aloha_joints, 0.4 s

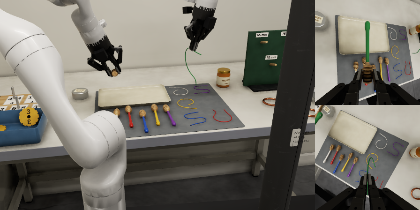R joints 13 52 -57 39 41 87 166, 637 26 1063, 16 20 -97, 54 -84 -9, 1. L joints -55 42 -73 94 30 49 -22, 591 329 992, 34 -32 -88, -2 -94 34, 24. Camera -489 247 1348, 90 -6 -42, -8 -100 -1
[-0.953, 0.738, -1.266, 1.640, 0.523, 0.862, -0.384, 0.28, 0.234, 0.900, -0.997, 0.689, 0.715, 1.518, 2.892, 0.02]

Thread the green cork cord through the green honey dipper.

[-1.072, 0.793, -1.459, 1.780, 0.714, 0.734, 0.024, 0.00, 0.299, 0.904, -0.986, 0.618, 0.723, 1.475, 2.847, 0.00]
